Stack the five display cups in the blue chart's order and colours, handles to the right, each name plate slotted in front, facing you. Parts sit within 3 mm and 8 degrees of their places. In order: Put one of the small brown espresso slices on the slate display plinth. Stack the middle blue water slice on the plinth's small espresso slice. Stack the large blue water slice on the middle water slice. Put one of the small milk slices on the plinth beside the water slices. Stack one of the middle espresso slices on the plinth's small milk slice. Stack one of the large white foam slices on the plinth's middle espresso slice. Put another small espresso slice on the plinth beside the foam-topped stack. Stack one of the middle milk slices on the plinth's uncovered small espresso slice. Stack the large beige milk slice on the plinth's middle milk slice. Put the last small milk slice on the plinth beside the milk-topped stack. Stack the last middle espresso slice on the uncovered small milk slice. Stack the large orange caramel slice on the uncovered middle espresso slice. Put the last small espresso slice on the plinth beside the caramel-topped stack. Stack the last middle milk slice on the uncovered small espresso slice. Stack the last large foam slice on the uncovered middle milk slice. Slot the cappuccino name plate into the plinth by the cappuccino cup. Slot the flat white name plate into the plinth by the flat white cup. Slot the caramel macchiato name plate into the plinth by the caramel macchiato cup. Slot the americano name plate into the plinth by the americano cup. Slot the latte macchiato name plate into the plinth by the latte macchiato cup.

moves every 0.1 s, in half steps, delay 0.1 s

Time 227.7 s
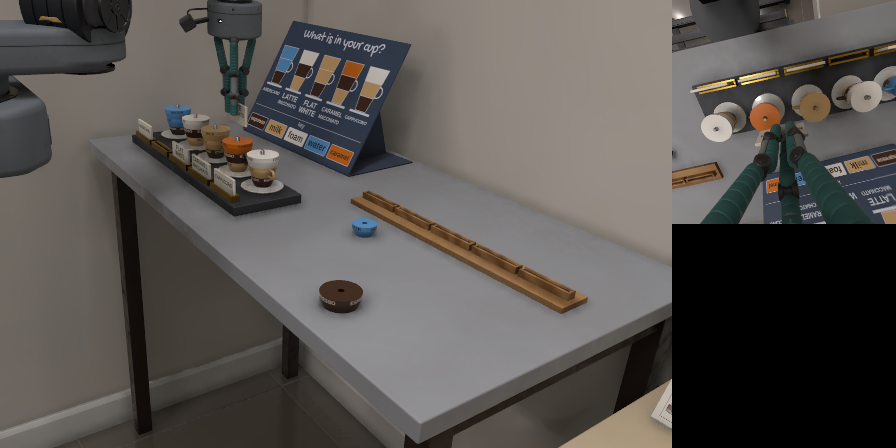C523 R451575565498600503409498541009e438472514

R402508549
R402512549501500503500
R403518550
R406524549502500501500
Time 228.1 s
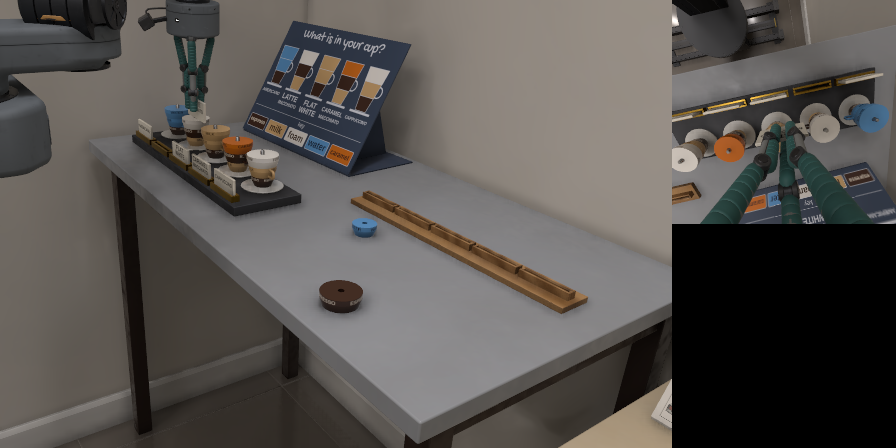C523 R430577576497600504409496541009e426474522

R416536543504500502500
R428546536e463540533
R457546523
R482542509
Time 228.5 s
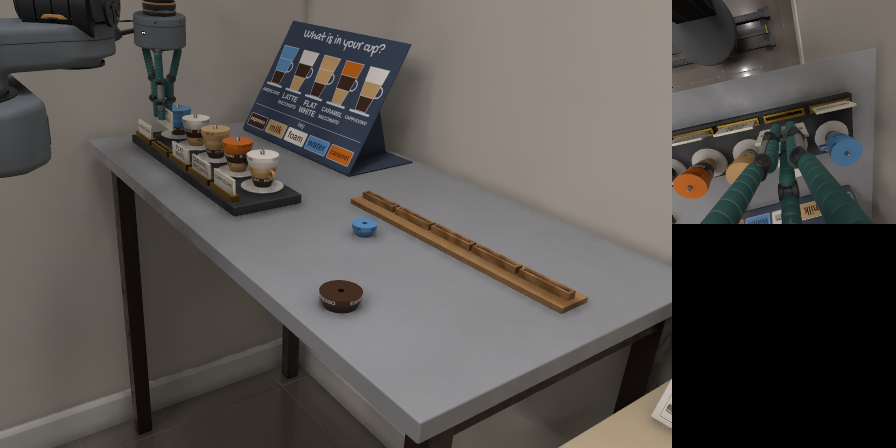C523 R413586585497600504409496541009e415481531

R496532503
R500522500
R502510501
hold
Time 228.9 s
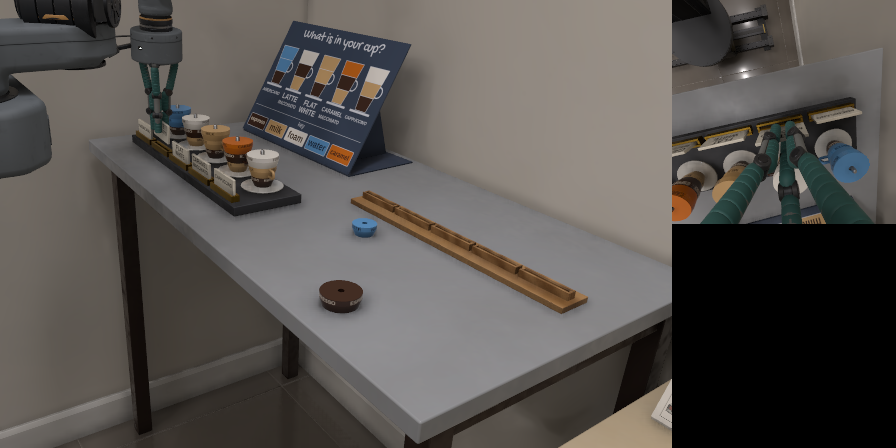C523 R411592586496600505409495541009e414485533

hold
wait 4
R498508499500502500500
R498514499
R498516499
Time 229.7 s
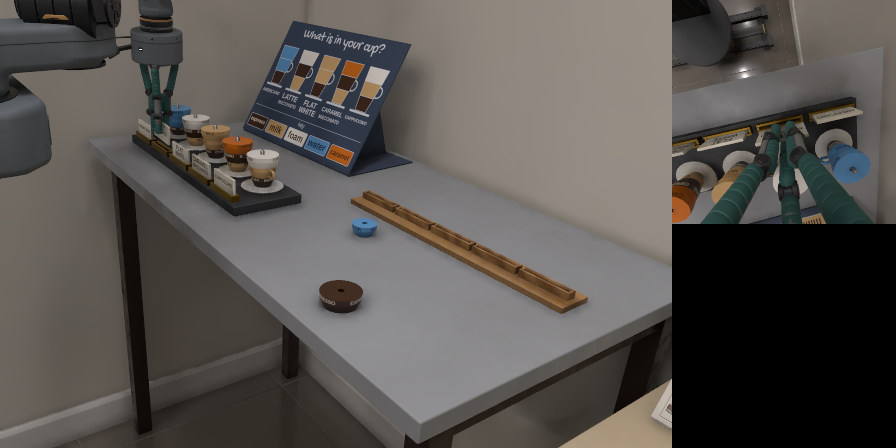C523 R412592586497600505409495542009e414486533

R499514497
R502508496
R504504496
R503506495
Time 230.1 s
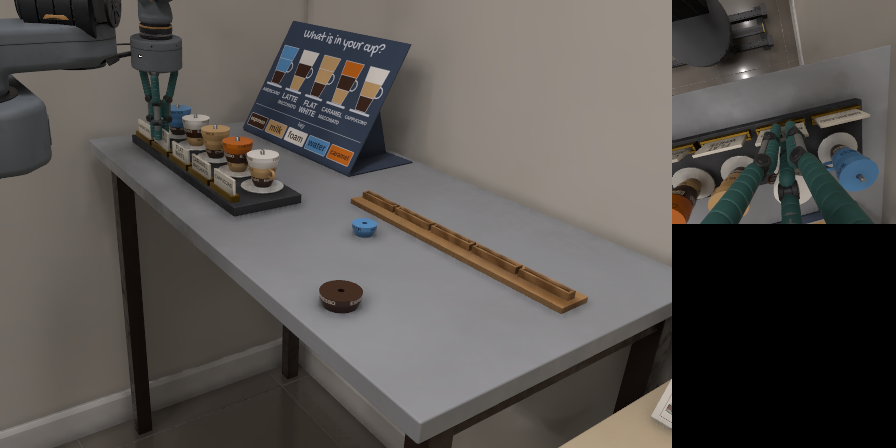C523 R412595586497600505409495542009e414487534

R501508498
R500510500496500496500
R499512502492500494500
R499514502494500495500
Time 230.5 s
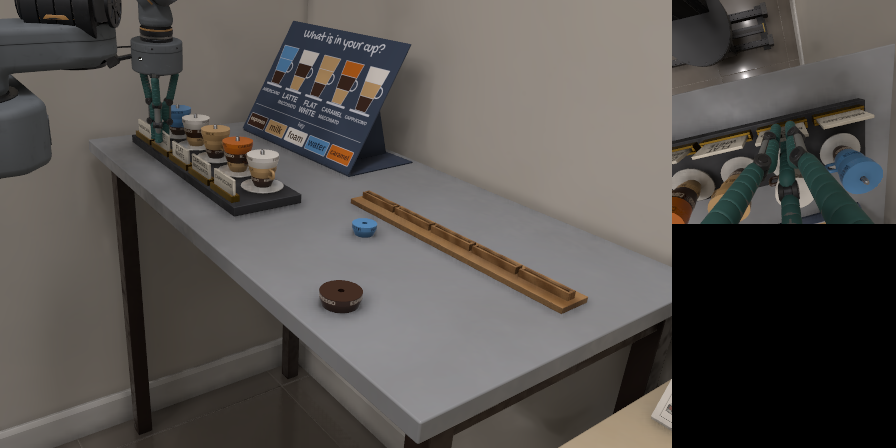C523 R412597585498600504409496542009e413488535

R499510502496500498522
R499504502498500499500
hold
hold
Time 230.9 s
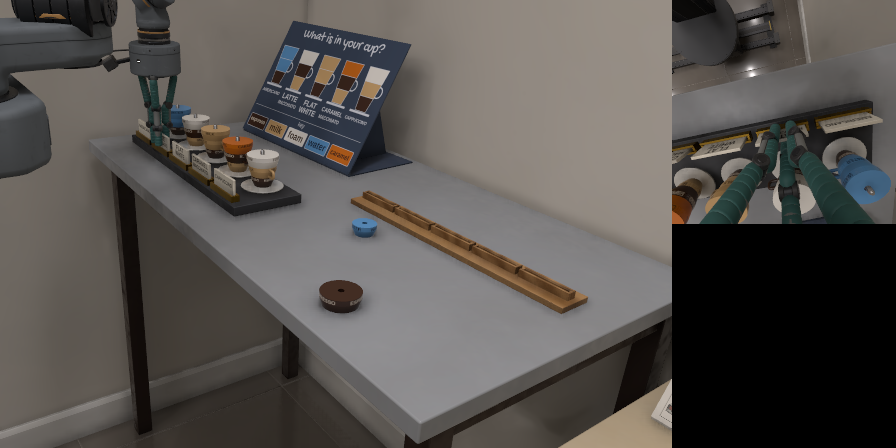C523 R412599585500600500409500542014e411491537

hold
hold
hold
hold
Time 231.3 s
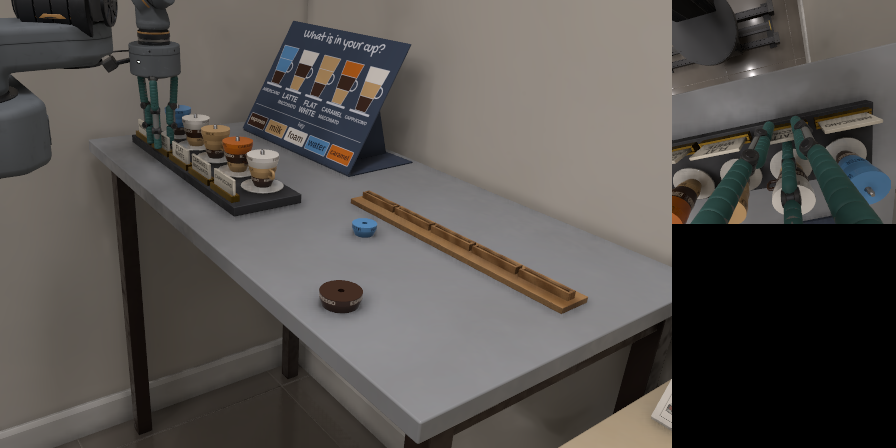C523 R411599586500600500409500542031e411491537

R500484500
R500464500
R501436498
R502416492498500499540
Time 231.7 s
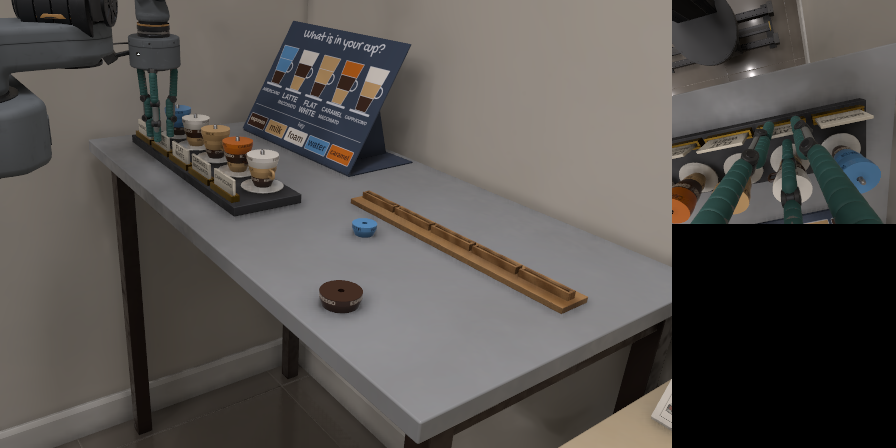C523 R411593586500600500409500542031e411489536

R503406477498500499540
R504408462500500500540
R510418445499500502540
R513430435497500501540
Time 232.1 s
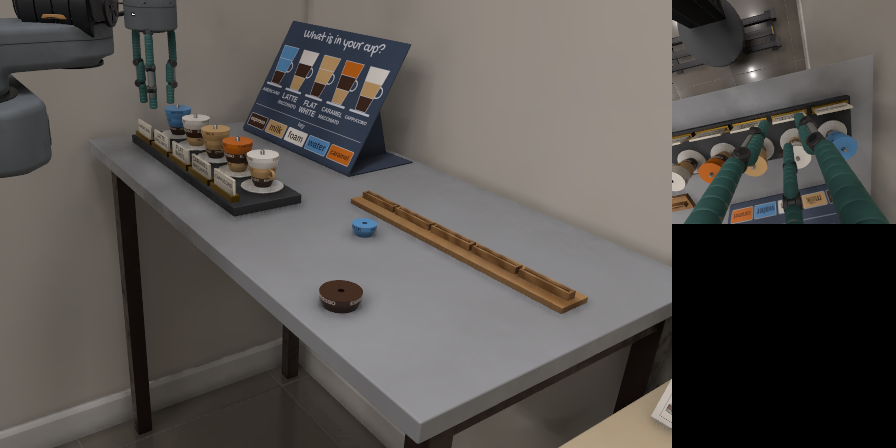C523 R412574580500600501409500542050e412476528

R510446440497500501540
R506458452498500499540
R505472467498500499540
R503484481497500501540
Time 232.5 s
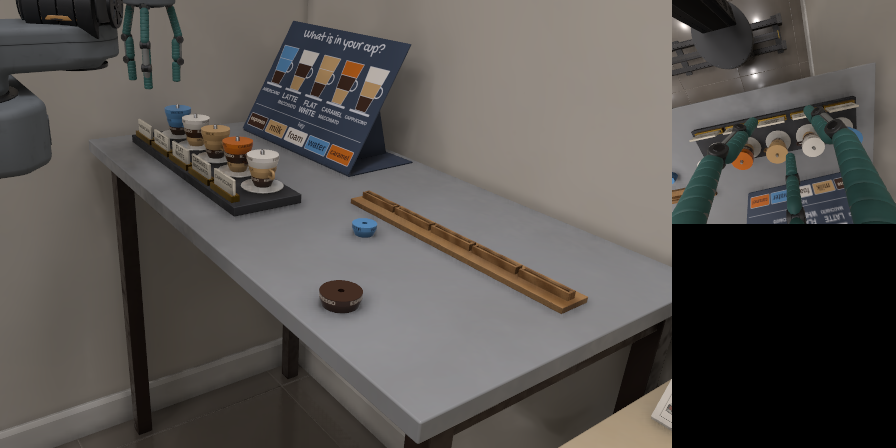C523 R414562568500600501409500542086e414465515

R502494492497500501537
hold
hold
R498500499
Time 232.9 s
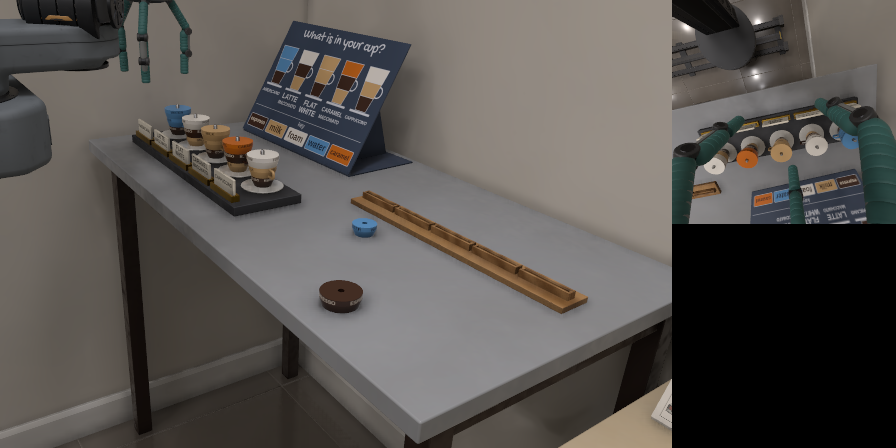C523 R414561566500600500409500542122e415463512

hold
R500500500
hold
hold
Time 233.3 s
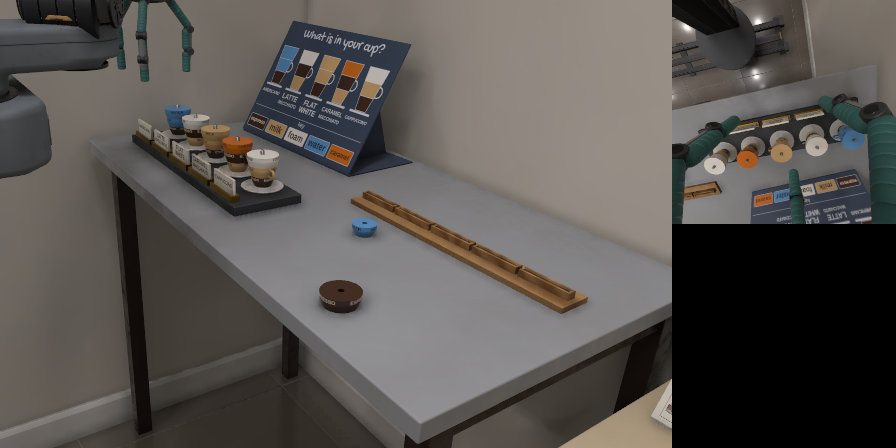C523 R414561566500600500409500542128e415463512

hold
hold
hold
hold
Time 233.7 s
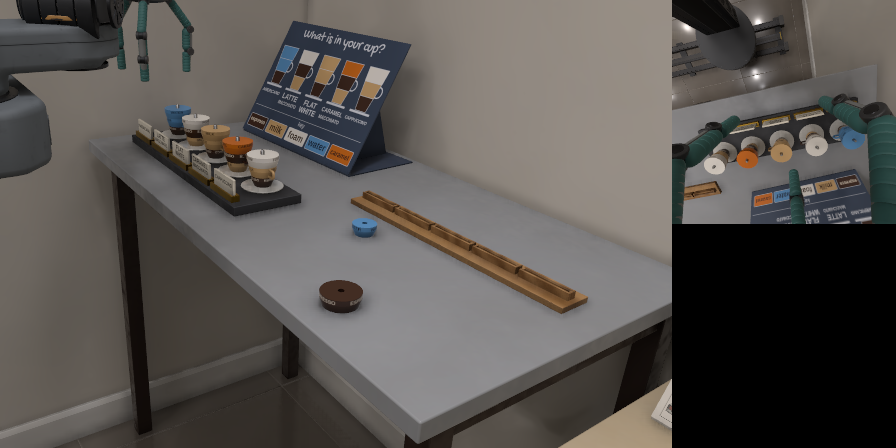C523 R414561566500600500409500542128e415463512

done
